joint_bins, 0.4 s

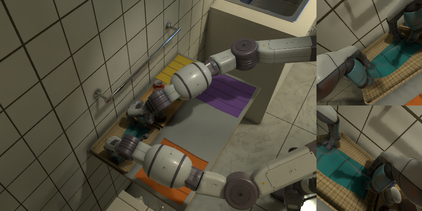R joints 104 -6 -94 44 -131 61 -112, 945 202 25, 0 0 -100, 100 -7 0, 25, tips 22 36 152, 29 81 154, 6 83 154. L joints 81 36 -37 57 60 -60 -17, 956 402 33, 0 0 -100, -94 34 0, 36, tips 21 -30 153, 30 -86 155, 6 -86 155. Torso joints 442. Base. Camera 507 987 1278, 24 -58 -78, -94 -35 -2

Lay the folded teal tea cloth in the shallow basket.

128 128 128 128 128 128 128 60 128 126 128 128 129 128 128 128 128 129 128 128 129 128 126 129 80 128 128 128 128 128 128 128 128 128 128 128 128 128
